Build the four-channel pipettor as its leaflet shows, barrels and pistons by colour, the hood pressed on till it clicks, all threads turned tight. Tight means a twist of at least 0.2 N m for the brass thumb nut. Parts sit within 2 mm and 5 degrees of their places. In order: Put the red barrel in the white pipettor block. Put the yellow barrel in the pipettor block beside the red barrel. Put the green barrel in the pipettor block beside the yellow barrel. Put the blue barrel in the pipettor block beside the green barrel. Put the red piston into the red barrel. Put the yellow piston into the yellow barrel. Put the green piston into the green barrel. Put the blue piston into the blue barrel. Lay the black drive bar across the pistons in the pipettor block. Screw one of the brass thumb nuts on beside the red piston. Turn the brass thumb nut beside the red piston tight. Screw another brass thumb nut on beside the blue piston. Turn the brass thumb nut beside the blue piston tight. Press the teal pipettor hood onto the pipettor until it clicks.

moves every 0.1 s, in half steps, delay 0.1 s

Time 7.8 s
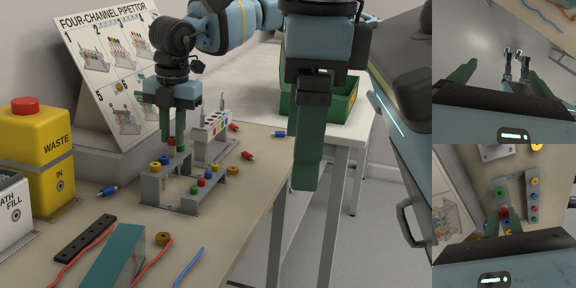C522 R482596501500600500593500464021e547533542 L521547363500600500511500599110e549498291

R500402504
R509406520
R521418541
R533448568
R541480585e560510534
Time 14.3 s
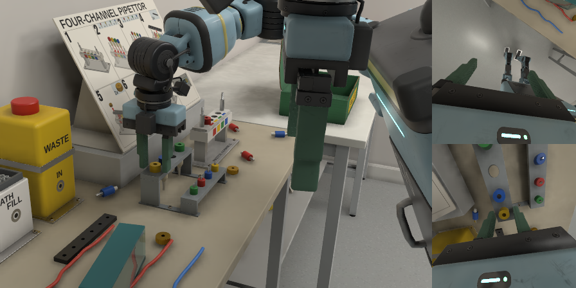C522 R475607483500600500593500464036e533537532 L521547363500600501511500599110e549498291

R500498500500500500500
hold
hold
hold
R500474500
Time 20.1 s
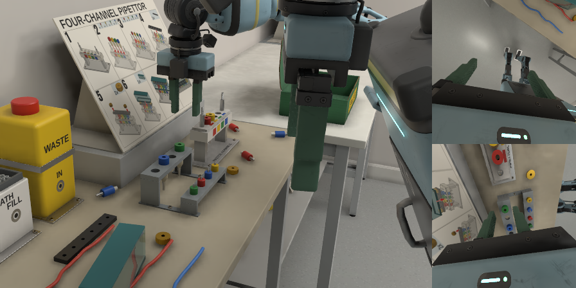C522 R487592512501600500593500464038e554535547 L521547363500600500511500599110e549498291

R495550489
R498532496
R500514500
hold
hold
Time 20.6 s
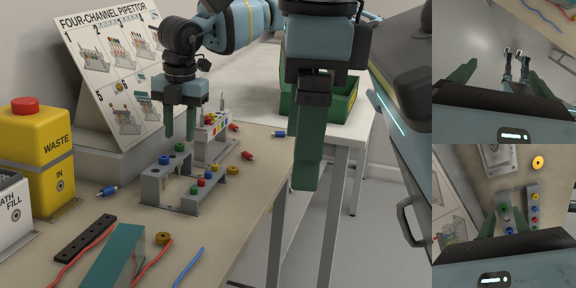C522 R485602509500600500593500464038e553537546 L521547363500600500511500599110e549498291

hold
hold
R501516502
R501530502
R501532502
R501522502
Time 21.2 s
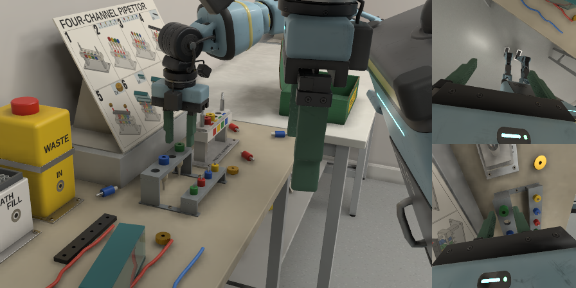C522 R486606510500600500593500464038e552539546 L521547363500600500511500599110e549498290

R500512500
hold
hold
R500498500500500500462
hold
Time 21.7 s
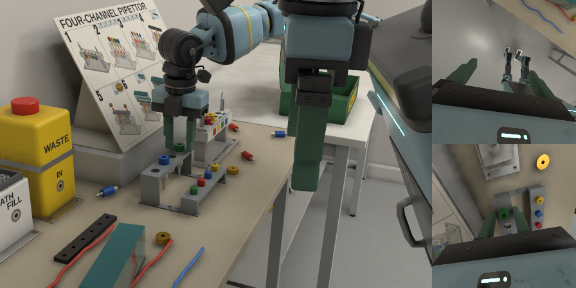C522 R486608510500600500593500464031e552539546 L521547363500600501511500599110e549498290

R500500500
hold
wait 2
R500474500
R500446500
R499420498
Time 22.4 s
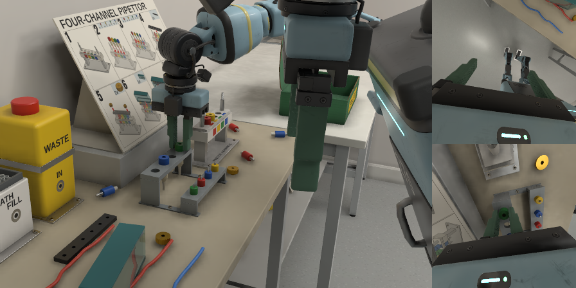C522 R485604510500600500593500464021e553538546 L521547363500600500511500599110e549498291

R500410500e507468497
R498400501e506460493
R501396506e507458492
R512406527e521470502
R526428556
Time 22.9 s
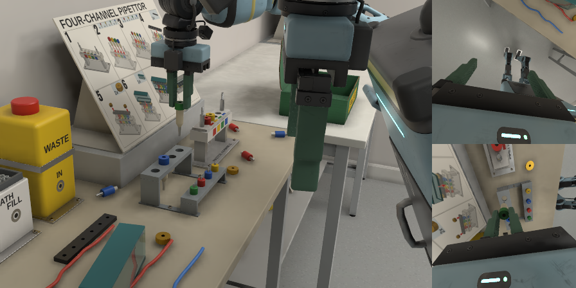C522 R486578511499600500593501464021e556529546 L521547363500600501511500599110e549498291

R537460582
R544484596
R547498599
R547502599
R545506598
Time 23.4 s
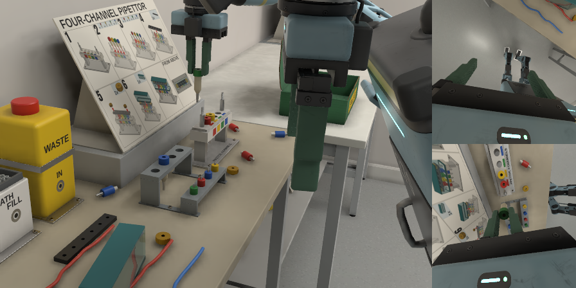C522 R497571534499600500593500464021e571535553 L521547363500600501511500599110e549499290

R541516589
R528544557
R514566526
R503560507
R498540501499500498500
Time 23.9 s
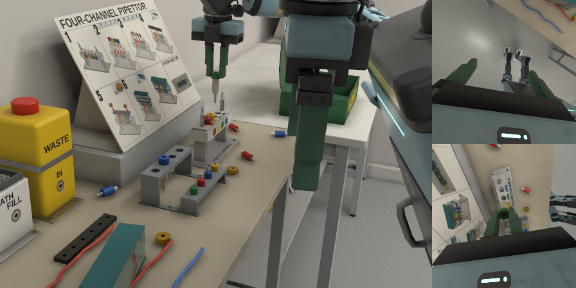C522 R504581550500600500593500464021e580542556 L521547363500600501511500599110e549499290

R500518500
R500506500
hold
hold
hold
R499506498e504494498
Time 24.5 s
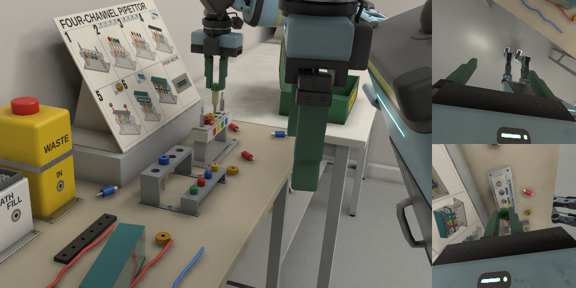C522 R504585550500600500593500464021e580543556 L521547363500600500511500599110e549498291

R498516496
R498532496
R499546498
R500554500
R500552500
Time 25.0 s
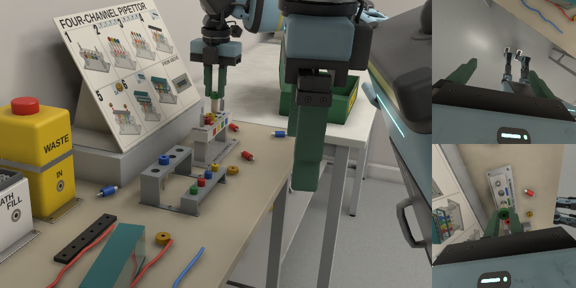C522 R504593549500600500593500464021e580544556 L521547363500600500511500599110e549499291

R500544500
R502534499
R500532500500500500500
R499514498500500500517
hold
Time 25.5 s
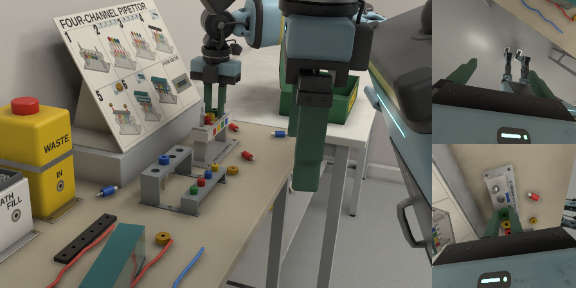C522 R504602550500600500593500464021e581546556 L521547363500600500511500599110e549499291

R499500498
hold
hold
hold
hold
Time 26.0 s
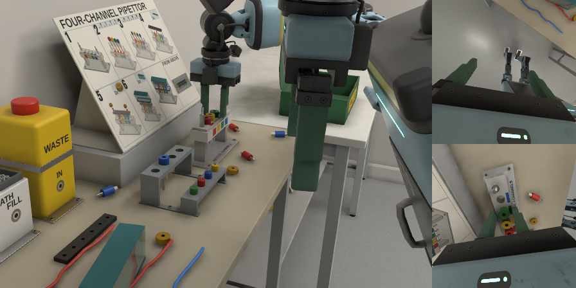C522 R504602549500600500593500464038e581546556 L521547363500600501511500599110e549499290

hold
hold
R500474500
R498448496
R491432480
R481432458
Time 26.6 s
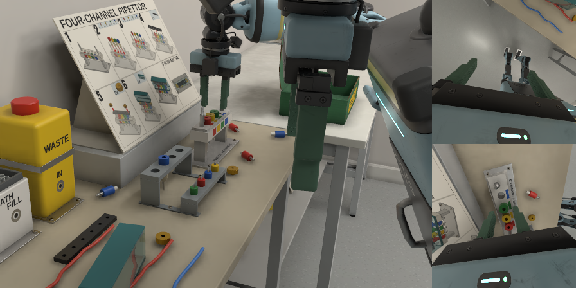C522 R503592548500600500593500464038e580544556 L521547363500600500511500599110e549499291

R469456433e459464488
R462486416
R458498407
R459502405
R460500406
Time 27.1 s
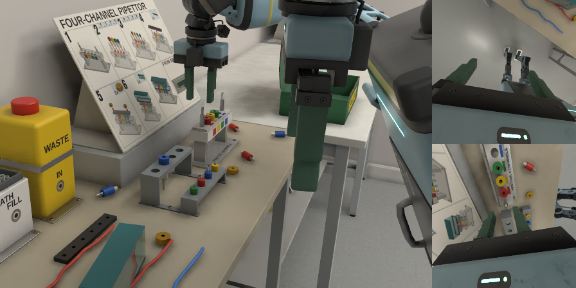C522 R493587526500600500593500464038e566536552 L521547363500600500511500599110e549498291

R459500405e435474468
R459500405e435472464
R458502407e433480460
R459516411e434486457
R465534417
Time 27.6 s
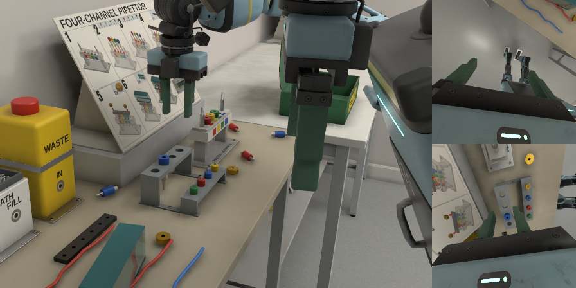C522 R482588501501600500593500464038e547530541 L521547363500600500511500599110e549498291

R475552441
R485562467
R494552487
R498532496
R500514500
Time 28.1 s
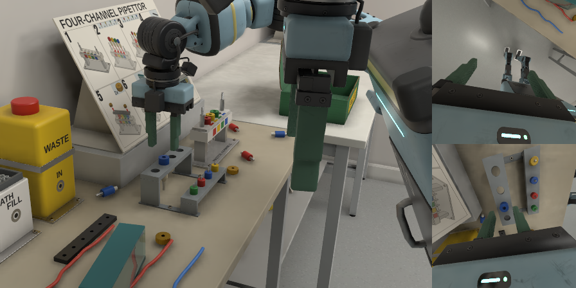C522 R478601492501600500593500464038e540534537 L521547363500600500511500599110e549498291

hold
hold
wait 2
R501516502
R503532501
R503532501
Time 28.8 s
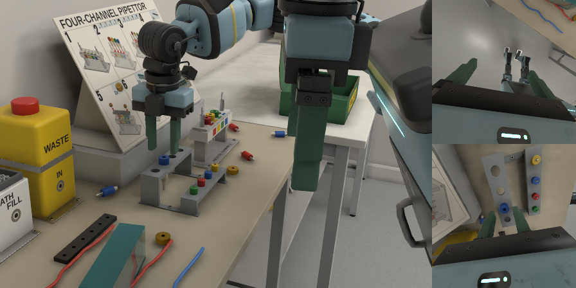C522 R479604492500600500593500464038e539536537 L521547363500600501511500599110e549498291

R500522500
R500512500
hold
hold
R500500500500500500462
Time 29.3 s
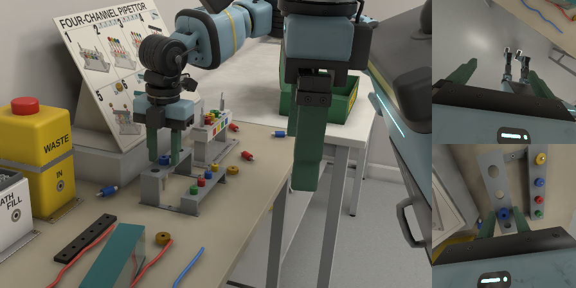C522 R479608492500600500593500464038e539537537 L521547363500600501511500599110e549498291

hold
hold
hold
hold
hold
R500472500e506482499
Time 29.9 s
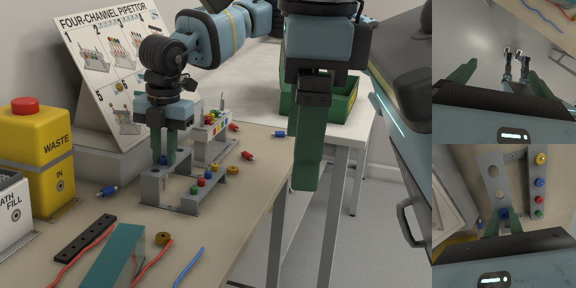C522 R479608492500600500593500464021e539537537 L521547363500600500511500599110e549498291

R500442500e509472500
R499418498e513464500
R500410500e509464496
R499396503e511460495
R501392506e513458494
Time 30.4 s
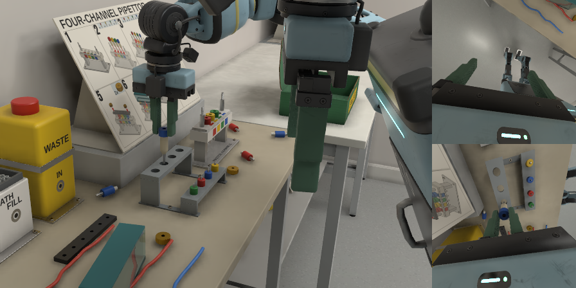C522 R479583492500600500593500464021e542528536 L521547363500600501511500599110e549498291

R514410531
R526432561
R538462588
R543488599
R545500603
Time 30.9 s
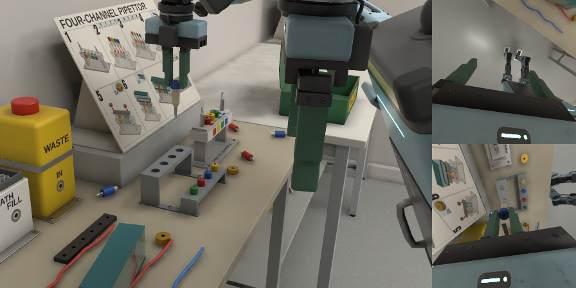C522 R486571509500600500593500464021e554527544 L521547363500600501511499599110e549499290

R545500603e568524539
R545500603e565520532
R545500603
R545502603
R544500601
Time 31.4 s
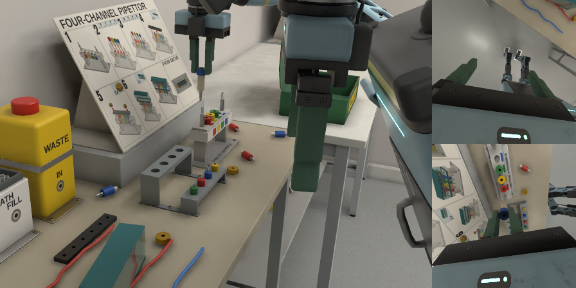C522 R498571537500600500593500464021e572534553 L521547363500600501511499599110e549499290

R543504599
R541516591
R527544560
R512568527
R503564507
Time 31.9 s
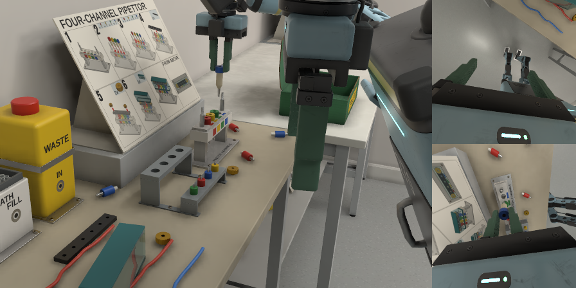C522 R507580556500600500593500464021e582542556 L521547363500600501511499599110e549499290

R500540500
R499518498
hold
hold
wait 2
R497506499
